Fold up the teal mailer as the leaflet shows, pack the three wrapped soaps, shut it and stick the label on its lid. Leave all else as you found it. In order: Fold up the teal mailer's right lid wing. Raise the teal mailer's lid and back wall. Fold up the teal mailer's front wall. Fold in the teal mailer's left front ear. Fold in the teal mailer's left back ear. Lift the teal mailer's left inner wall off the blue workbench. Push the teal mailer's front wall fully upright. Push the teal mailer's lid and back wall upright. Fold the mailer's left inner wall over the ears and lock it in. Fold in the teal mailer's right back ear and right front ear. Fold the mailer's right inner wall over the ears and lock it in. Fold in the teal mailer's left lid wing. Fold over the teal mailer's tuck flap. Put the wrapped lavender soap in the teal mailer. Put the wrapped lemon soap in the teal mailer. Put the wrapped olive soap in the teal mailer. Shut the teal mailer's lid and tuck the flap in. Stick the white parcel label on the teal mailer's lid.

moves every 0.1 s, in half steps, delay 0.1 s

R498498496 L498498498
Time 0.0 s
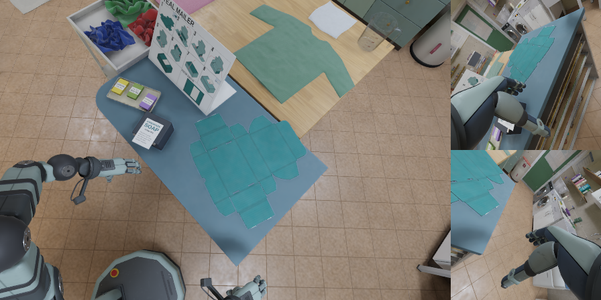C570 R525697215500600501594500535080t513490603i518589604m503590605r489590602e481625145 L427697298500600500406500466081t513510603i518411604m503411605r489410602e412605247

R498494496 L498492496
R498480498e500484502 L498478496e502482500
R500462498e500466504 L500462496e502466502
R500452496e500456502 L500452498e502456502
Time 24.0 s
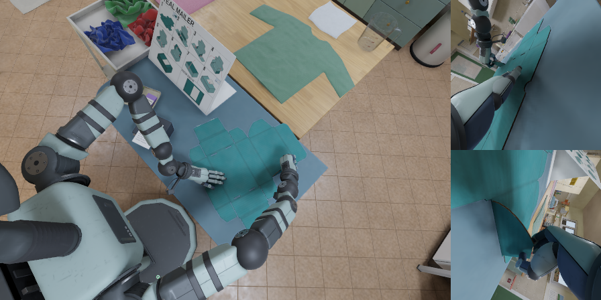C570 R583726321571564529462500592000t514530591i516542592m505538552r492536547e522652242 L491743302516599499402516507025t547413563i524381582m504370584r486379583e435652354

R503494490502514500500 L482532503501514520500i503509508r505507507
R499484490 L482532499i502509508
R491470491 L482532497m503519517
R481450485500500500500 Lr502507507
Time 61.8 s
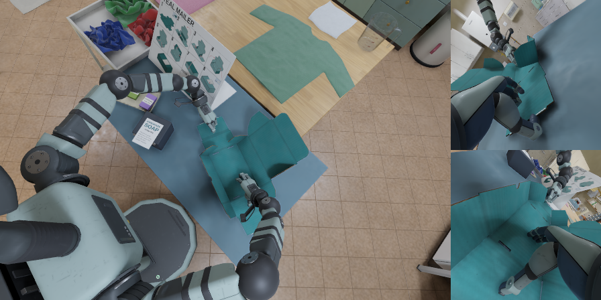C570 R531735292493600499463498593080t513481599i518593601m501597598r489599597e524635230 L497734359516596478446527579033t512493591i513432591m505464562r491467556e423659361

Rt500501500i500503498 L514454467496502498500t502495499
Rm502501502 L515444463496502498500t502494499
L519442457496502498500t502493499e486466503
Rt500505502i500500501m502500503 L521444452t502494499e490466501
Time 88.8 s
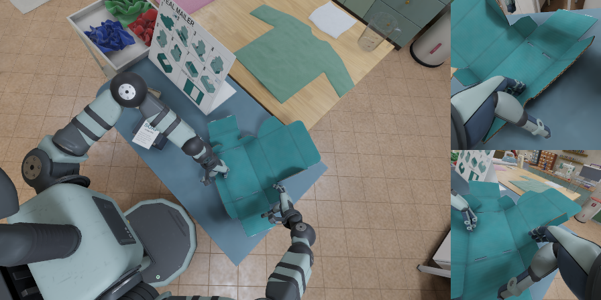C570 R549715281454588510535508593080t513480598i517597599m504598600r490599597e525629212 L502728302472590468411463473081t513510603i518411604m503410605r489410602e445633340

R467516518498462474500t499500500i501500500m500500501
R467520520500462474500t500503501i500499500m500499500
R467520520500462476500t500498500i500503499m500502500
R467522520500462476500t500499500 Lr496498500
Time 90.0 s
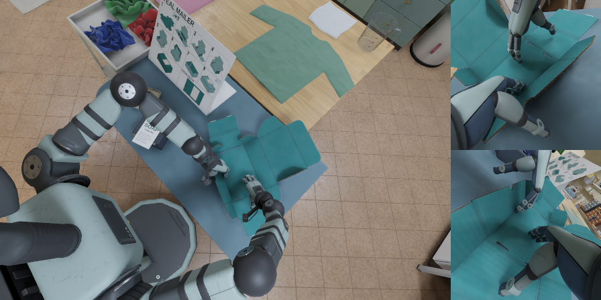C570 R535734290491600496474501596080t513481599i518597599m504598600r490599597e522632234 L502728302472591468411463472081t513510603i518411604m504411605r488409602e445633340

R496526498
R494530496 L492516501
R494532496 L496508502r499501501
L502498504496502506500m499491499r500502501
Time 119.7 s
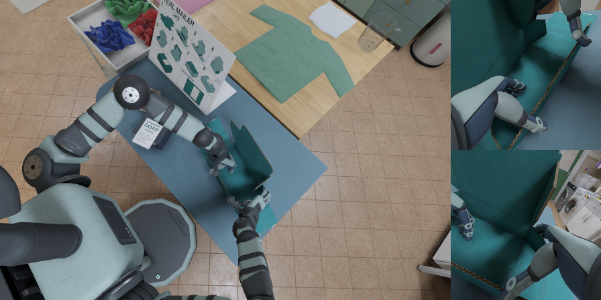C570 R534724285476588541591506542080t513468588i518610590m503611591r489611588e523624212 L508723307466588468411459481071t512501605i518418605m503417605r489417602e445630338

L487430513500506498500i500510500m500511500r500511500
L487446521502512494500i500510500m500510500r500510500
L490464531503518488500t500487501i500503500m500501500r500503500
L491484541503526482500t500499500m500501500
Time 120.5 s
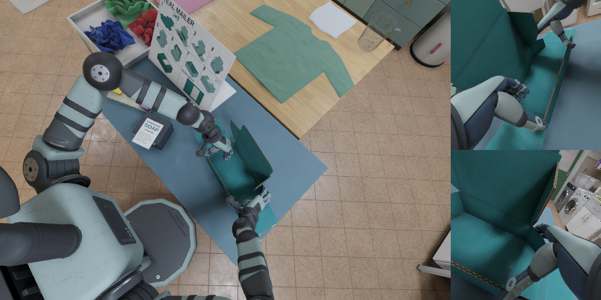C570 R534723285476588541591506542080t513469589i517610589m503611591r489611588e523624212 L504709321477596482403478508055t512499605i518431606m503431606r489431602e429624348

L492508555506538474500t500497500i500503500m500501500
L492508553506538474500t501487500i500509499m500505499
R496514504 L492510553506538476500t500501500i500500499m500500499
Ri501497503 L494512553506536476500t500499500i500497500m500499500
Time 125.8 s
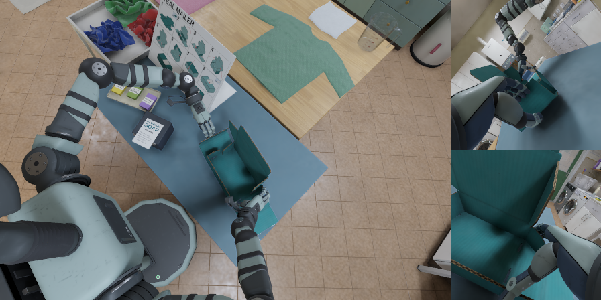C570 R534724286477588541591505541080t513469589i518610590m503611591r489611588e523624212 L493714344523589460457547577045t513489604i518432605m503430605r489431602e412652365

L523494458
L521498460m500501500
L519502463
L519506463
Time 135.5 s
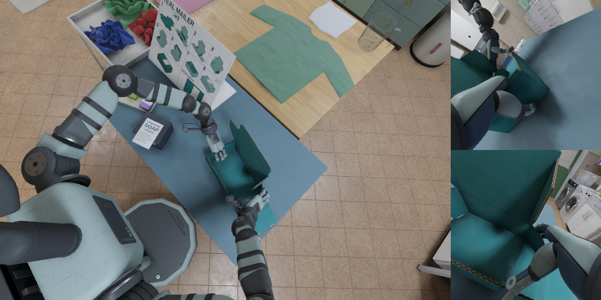C570 R533724286474588540591508541080t514469589i518610589m503611591r489611588e522624213 L503733329509599486452517586022t513468604i518433605m503433605r490433602e431648356

L494506498t501490496i499508499m501505499r500503500
L496502498t503478490i499515498m501508499r500505499
Rt500501501 L496498498t504471484i499520496m501511498r500506499
L496496498m500509498r500506499
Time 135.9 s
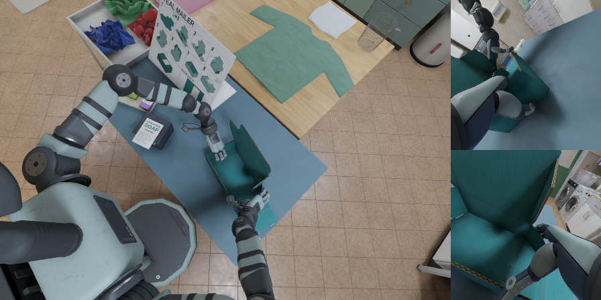C570 R533724286474588540591508541080t515469589i518610590m503611591r489611588e522624213 L503733329508599486452516586015t513464603i517437605m504437605r490436602e431647356

Lt504473485i500518495m500509498r500506499
hold
Rt500501501 Li500517495r500505499
Lr500505499
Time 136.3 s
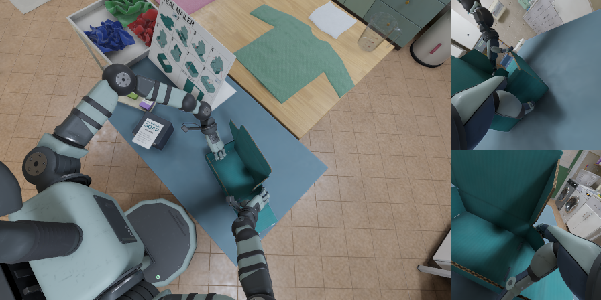C570 R533724285474588540591508541080t514469589i517610590m503611591r489611588e522624212 L503733329508599486452516586013t513463602i518439605m503438605r489438602e431647356

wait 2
L498502496
L498506498498500498500
L498508498496500498500
L498508500496500498500
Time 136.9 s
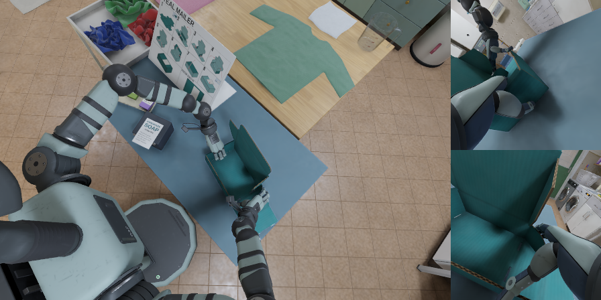C570 R533724285474588540591508541080t514469589i517610590m503611591r489611588e522624212 L502734329508599485452517586012t513463602i518439605m503438605r489438602e431648357

L498510500496500498500
L498514500
Rt499501501 L496516500498500498500
L496520502496500498500
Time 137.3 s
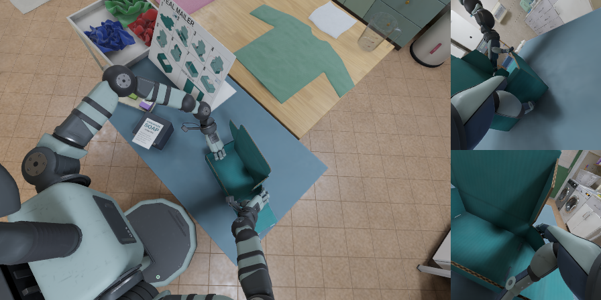C570 R533724285474588540591508541080t515469589i517610590m503611591r489611588e522624213 L502734329509598484452519586012t513463602i518439605m504438605r489438602e430649357

hold
Lt504473484
hold
Ri500497503
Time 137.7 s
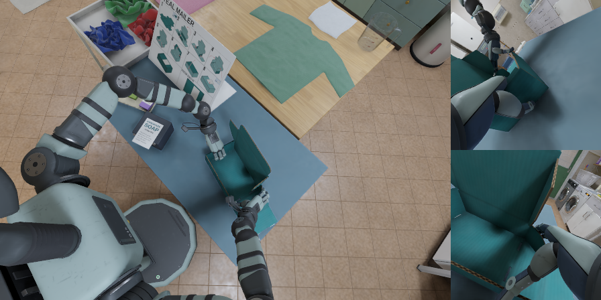C570 R533724285474588540591508541080t514469589i518610590m503611591r489611588e522624213 L503734329510598484453519586011t513463602i518439604m504439605r489439602e430650357

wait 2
R498502502498500502500 L496514500498498502500t502486493i500508498m500503499r500502500
L498506498500498502500t500501500i500501500m500501500r500501500
R498500502496498504500i499496502 L500500496i500499500m500499500r500499500
Rt499501501 L500496494500500502500
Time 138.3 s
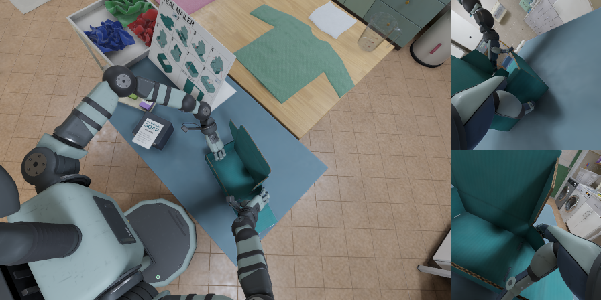C570 R533724285473588539591510541080t514469589i518610590m503611591r489611588e522623213 L503733329509598484452518586015t513465603i518438605m504438605r489438602e431649357

R496500502498500504500 L500492494502500502500t500499500i500499500m500499500r500499500
R496498500498500506500 L501488492t500499500m500499500r500499500
R496498500t499501500 L501488492502500500500t500499499i500499500m500499500r500498500
L501492492502500500500
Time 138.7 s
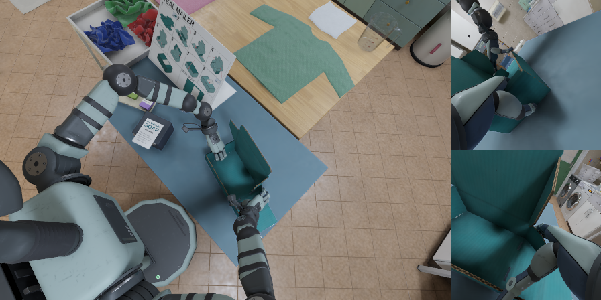C570 R533723285471588538591513540080t513469589i517609590m503611591r489611588e522622213 L503732328508599486452516586021t513469604i518436605m503435605r489436602e431647356

L501494492t500496498
L501496492502500502500t501494497m500500499r500501500
Ri501497502 L501496492t501492497
L503498492502500500500t500491497r500502500
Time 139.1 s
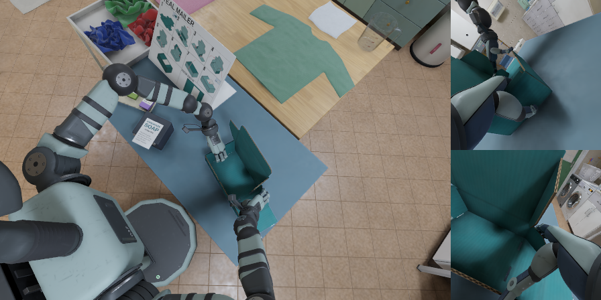C570 R533723285471588538591513540080t512469588i517610589m503611591r489611588e522622213 L503731327507599487452514586025t514472604i518435605m503435604r489436602e432645355

Rt501500501i502498502 Lt500490496r500503500
Lt500488496i499501499r500502500
Rt502501501 Lt500487496
Lt499500500i500500501m500500501r501500500
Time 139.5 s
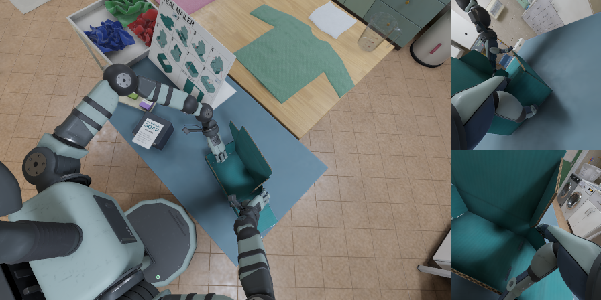C570 R533723285471588538591513540080t512469589i517611589m503611591r489611588e522622213 L504732327507599488452514586024t514471603i517436604m503435604r489437602e432645355

Ri502496503 Lt499504501i500504501m500503501
Lt499505501m500504501
Rt502501501i502496503 Li500502500m500504500
Lt500495499m500499500r499500500
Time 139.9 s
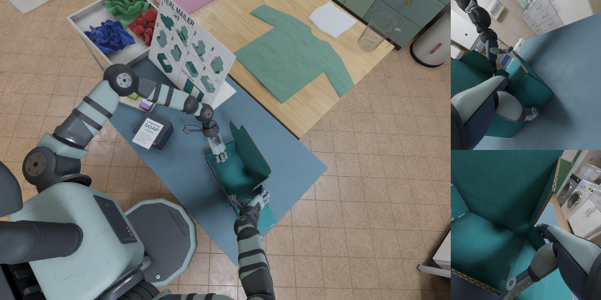C570 R533723285471588538591513540080t513469589i518610590m503611591r489611588e522622213 L504731326507599488452514586028t513479605i517438605m503438605r490437602e432645355

Lt501490498i500501500m500499500r499501500
Rt500501501 Li500503500
Lt500493498i500502500
Ri500497502 Lt500495499i500501500
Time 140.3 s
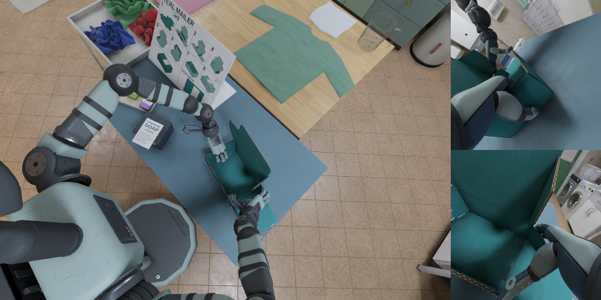C570 R533723285471588538591513540080t514469589i518610590m503611591r489611588e522622213 L504731327507599488452514586027t513477605i518438605m503437605r489437602e432645355

Lt500496499
L498498498t500491497i500503499m500501499r500501500
L498498500t501479493i500510498m500505499r500503500
L496500502t503468485i500517495m500508497r501504499
L496500502t504467484i499517495m500508498r501505499
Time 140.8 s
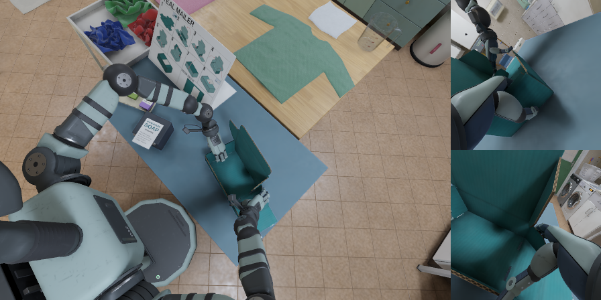C570 R533723285471588538591513540080t513469589i517610589m503611591r489611588e522622213 L503732327507599488452514586014t514469602i518443604m503442604r490441602e432645355

L498498500498500498500t503470485i499517494m500507498r500505499
Rt501500501 L498498498t503474486i499517494m500507498
L498498498i500517494m500507498r500503500
Rt501500500i502497503 L498500500t503475487r500503500
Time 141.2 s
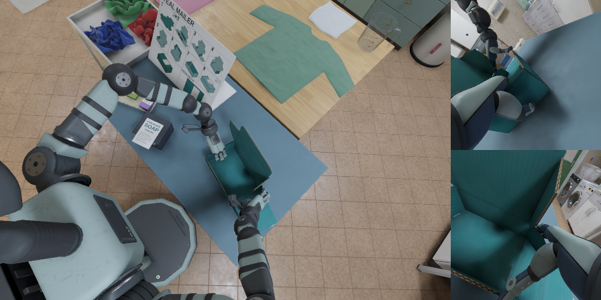C570 R533723285470588538591513540080t513469589i517610589m503611591r489611588e522622213 L503732328507599487452515586009t513466602i518445604m503444603r490443601e431646356

L498500502r500504499
L498500502498500498500
L498498502t503477488i499516494r500504499
hold
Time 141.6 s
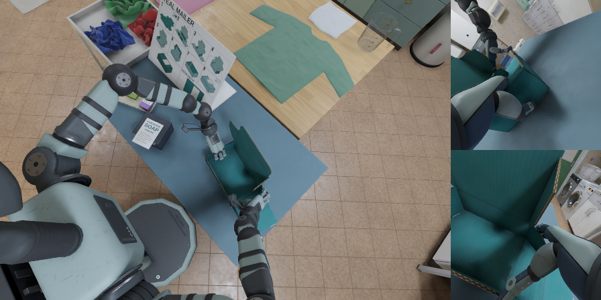C570 R533723285471588538591513540080t513469589i518610590m503611591r489611588e522622213 L503733328508599486452516586007t514464602i518445604m503444603r489444601e431647356

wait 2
Rt500501500
hold
Lt502478488m501506498r501505499
Rt500501501
L498498498
Rt501501501 Lt501482491i499514495m500505498
L498502498t501486493i499512496m500504498
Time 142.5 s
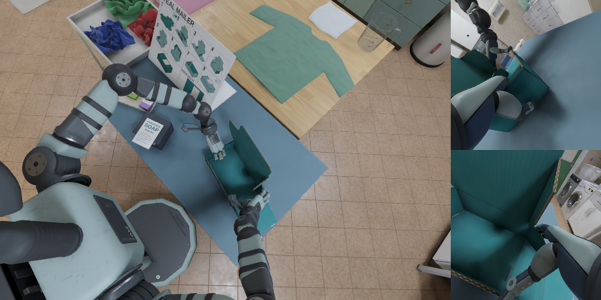C570 R533723285471588538591513540080t513469588i518610590m503611591r489611588e522622213 L502733329508599486452516586007t514464602i518445604m504445604r490445602e431647356

L500506500t500488495i499510497m500503499r500504499
L500508500t500489496i499509497m500502499
Rt501500501 L498508500t500490496r500503499
Ri500496502 L498512500t500490496i500508497
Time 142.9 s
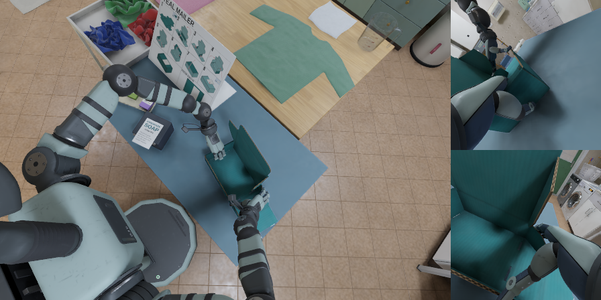C570 R533723285471588538591513540080t514469589i518610590m503611591r489611588e522622213 L503733329508599486452516586008t513465602i517446604m504445603r490445602e431647356

Rt501500501 L498514500i500507498m500501500
L498518500t500491497
L498520500t500492497
Lt501488495i500505498m499500500r500501500
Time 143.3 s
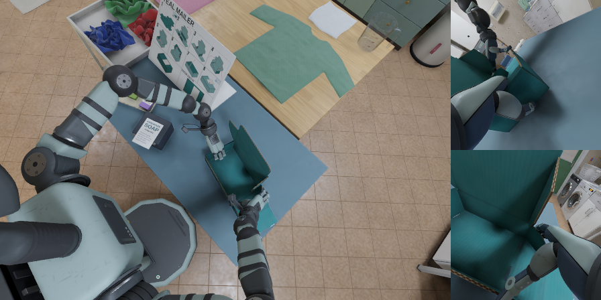C570 R533723285471588538591513540080t515469589i518610590m503611591r489611588e522623213 L503734329509599486452517586008t513465602i518446604m504445603r490445601e431648356

Rt499500500i501497502
Lt501489496i500505499
L498518498
Rt499500500 L498520498t502484493i499509498m501502500r500502500
L498522498t502483492i499510497
Ri501498502 L496526498m500503499r500503499
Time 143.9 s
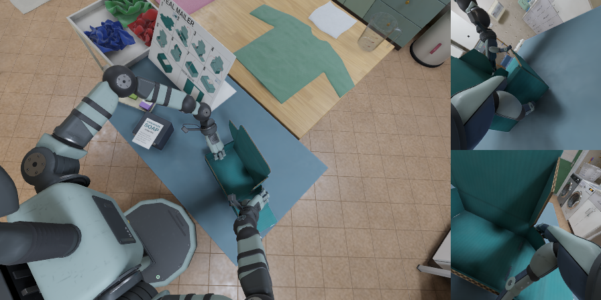C570 R533723285470588538591513540080t514469589i518610589m503611591r489611588e522623213 L503734329509599486452517586007t514464601i518446604m503444604r490445602e431648356

L496530498498500502500t502483492m500502499
Rt499501499 L496532500
Lr500502500
hold
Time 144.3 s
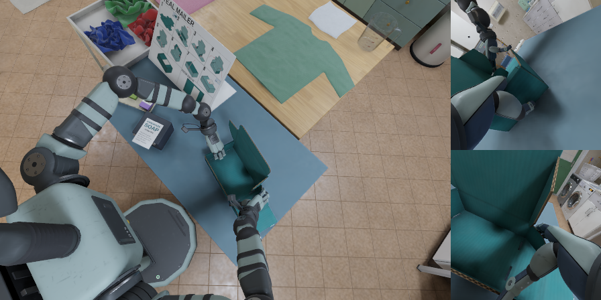C570 R533723285471588538591513540080t513469589i518611589m503611591r489611588e522623213 L503734329509599486453517586005t514463601i517447604m504446603r490446601e432649356

Rt499500500
Rt500499500
R504502502500498500500i500497503 Lt502479488i500511496m500503499
R510500499500494502500i500496503 L496532498t503477487i500512496
R516498497500490502500t499500500 L496534498
